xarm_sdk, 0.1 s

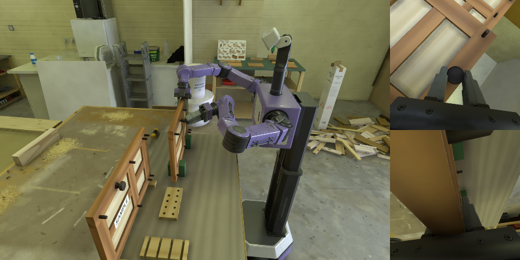R 554 11 284, 0 38 -93, -100 1 0, 28. L 493 196 320, 86 44 -26, 0 50 87, 30. Base. Camera 363 1205 866, 9 -86 -51, -100 -10 0
right.set_servo_cartesian([554.0, 10.6, 283.6, -179.9, 22.0, -90.3])
right.set_gripper_position(257)
left.set_servo_cartesian([493.5, 195.8, 320.3, 106.5, 25.5, 124.4])
left.set_gripper_position(272)
base.move(0.0, 0.0, 0.0)

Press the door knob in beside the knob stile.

right.set_servo_cartesian([556.6, 12.5, 271.4, -180.3, 22.9, -90.0])
right.set_gripper_position(165)
left.set_servo_cartesian([503.5, 195.5, 318.2, 106.7, 25.4, 124.7])
left.set_gripper_position(184)
